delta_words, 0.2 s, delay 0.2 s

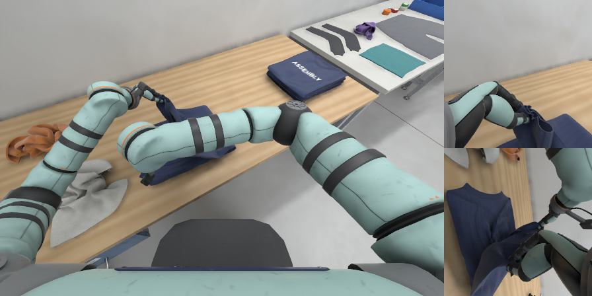R -122 414 268, 46 85 27, -62 9 78, 0, tips 12 26 103, 17 36 103, 3 35 103. L -226 413 464, 56 76 33, 47 3 -88, 0, tips 12 -27 105, 17 -40 105, 3 -40 107. Base. Head 0 53. Camera 1376, 0 85 52, 100 0 0

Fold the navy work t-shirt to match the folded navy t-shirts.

R right 1 away 1 tipaway 0t504528487i497484490m501493496 L right 1 away 1 tipaway 0 close 1t505466483i498520489m502513492 B468552500
